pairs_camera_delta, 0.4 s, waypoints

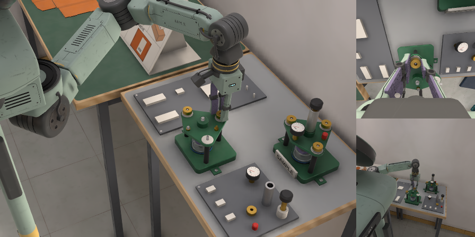R 112 -20 1300, 0 72 69, 37 65 -67, 23. Base. Camera 1005, 1 -72 -69

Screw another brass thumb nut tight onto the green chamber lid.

position x=-2 y=+0 z=+0 rotation rx=-0.5 ry=+36.1 rz=+34.9 grip=-6 | base forward=+0 left=+0 turn_left=+0.0
